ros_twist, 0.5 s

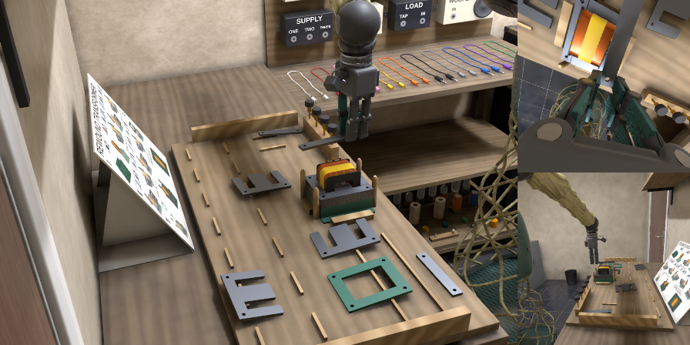R 637 -138 171, 1 0 -100, -11 -99 0, 19. Camera 1353 738 728, -41 -76 -51, -86 50 -5

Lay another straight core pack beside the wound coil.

twist: {linear: {x: -0.022, y: 0.006, z: -0.089}, angular: {x: 0.01, y: 0.01, z: -0.22}}
gripper: {position: 0.009}
